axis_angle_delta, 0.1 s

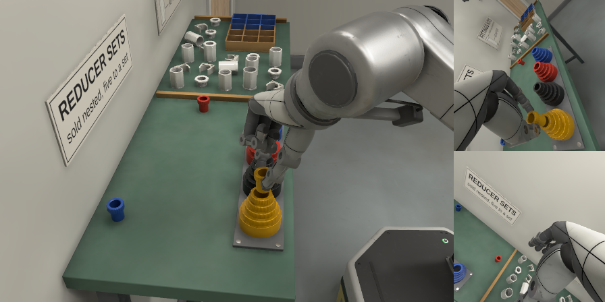R 558 -44 314, 0 0 -100, 100 0 0, 104, tips 9 -10 133, 25 112 135, 7 113 135, -11 113 131. L 590 313 107, 27 7 -96, -26 97 0, 9, tips 16 -33 134, 18 -69 135, 7 -48 68, -11 -47 61. Camera 631 741 469, 2 -79 -61, -100 -2 0

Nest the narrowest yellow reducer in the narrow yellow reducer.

right position: 0.0 0.0 0.0; rotation: 0.83 -0.54 -0.16 0.1
left position: 0.1 0.0 -0.3; rotation: -0.03 0.03 -1.00 2.0; gripper: 0.0; thumb: 0.3 -2.3 -0.9; index: 0.3 2.3 -0.9; middle: 0.0 0.1 0.1; ring: 0.0 0.1 0.0
